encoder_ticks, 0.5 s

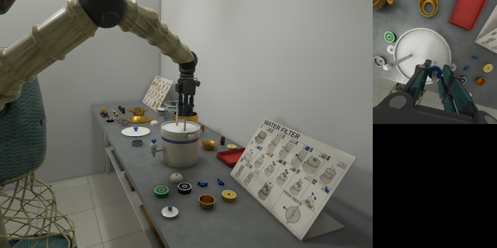R joints 128 15 48 87 -48 -68 34, 800 -1 268, 0 0 -100, 26 -97 0, 27. Torso joints 550. Base. Camera 535 -1061 557, 24 92 -31, 97 -24 4
3507,2220,2600,3038,1499,1269,2440,27,550,0,0,2048

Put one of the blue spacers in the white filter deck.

3471,2214,2575,3057,1472,1327,2455,0,549,0,0,2048
